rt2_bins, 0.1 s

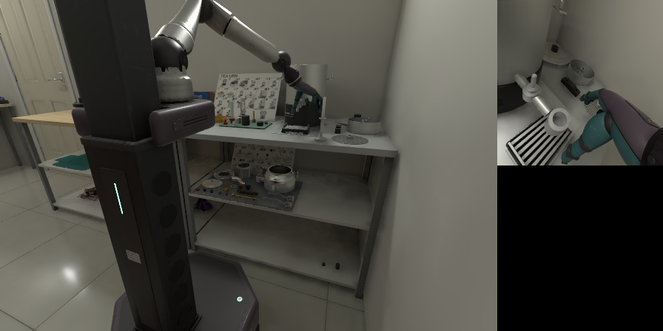R 582 -296 889, 15 1 -99, 38 -92 5, 96, tips 15 -12 123, 23 106 124, 6 107 125, -10 40 66, -21 39 60. Base. Camera -475 -471 1044, 85 37 -37, 39 -92 -2

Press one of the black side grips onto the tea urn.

0 132 121 128 126 131 141 0 128 128 128 128 128 128 128 128 128 128 128 128 128 128 128 128 128 128
